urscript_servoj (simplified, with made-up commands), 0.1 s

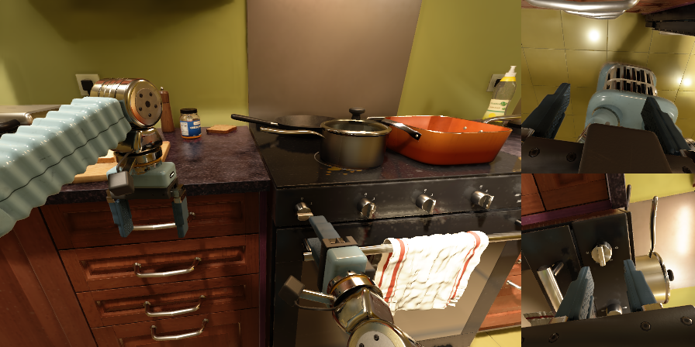R joints -2 -23 33 143 44 -33 45, 432 -101 864, 99 15 0, -1 1 100, 40. L joints -21 10 3 68 -20 110 19, 424 203 878, 0 0 -100, 0 -100 0, 94. Torso joints 200. Camera 64 1 1140, 92 1 -39, 1 -100 0
right: servoj([-0.0263, -0.4063, 0.5684, 2.5015, 0.7712, -0.5832, 0.7827])
right: rq_move(147)
left: servoj([-0.3656, 0.1719, 0.0580, 1.1872, -0.3485, 1.9126, 0.3270])
left: rq_move(0)
set_torso([0.200])

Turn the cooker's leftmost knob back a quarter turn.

halt
